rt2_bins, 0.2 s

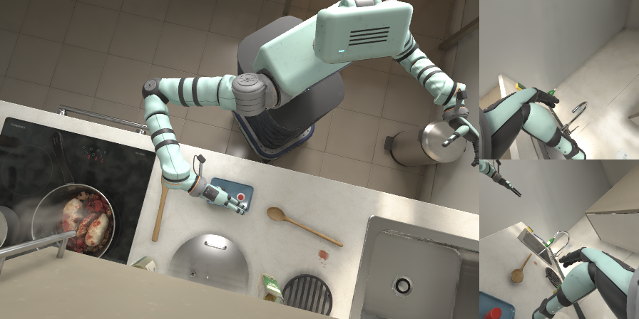R 291 -446 146, 50 25 -83, 74 38 56, 81, tips 13 -10 103, 18 89 104, 3 90 105. L 510 209 216, 43 -89 16, -89 -44 -7, 81, tips 13 10 103, 18 -89 104, 3 -89 105. Base. Camera 262 -399 1046, -8 5 -100, 51 86 0

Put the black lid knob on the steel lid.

0 127 125 127 126 130 129 0 128 130 128 128 126 128 128 126 128 128 128 128 128 128 128 0 128 128 128 128 128 128 128 128 128 128 128 128
